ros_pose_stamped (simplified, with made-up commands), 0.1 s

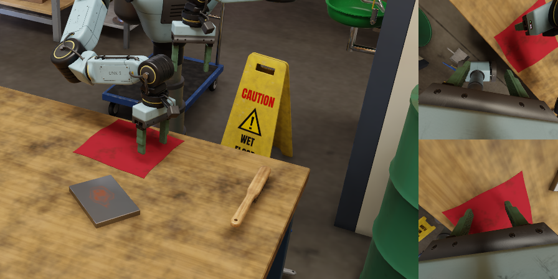R 531 -249 42, 3 -2 -100, 44 -90 3, 71. L 412 -101 194, 9 -5 -99, -21 -98 3, 76. Camera 1809 -737 885, -76 39 -51, 41 91 8
right_pose: {position: {x: 0.5313, y: -0.2487, z: 0.0421}, orientation: {x: 0.974, y: 0.226, z: 0.011, w: 0.012}}
right_gripper: {position: 0.0706}
left_pose: {position: {x: 0.4124, y: -0.1012, z: 0.1943}, orientation: {x: 0.993, y: -0.104, z: 0.048, w: 0.022}}
left_gripper: {position: 0.0764}

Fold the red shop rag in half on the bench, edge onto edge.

right_pose: {position: {x: 0.5303, y: -0.2721, z: 0.0510}, orientation: {x: 0.995, y: 0.089, z: 0.026, w: 0.017}}
right_gripper: {position: 0.0531}
left_pose: {position: {x: 0.4106, y: -0.1272, z: 0.1571}, orientation: {x: 0.975, y: -0.196, z: 0.091, w: 0.041}}
left_gripper: {position: 0.0663}
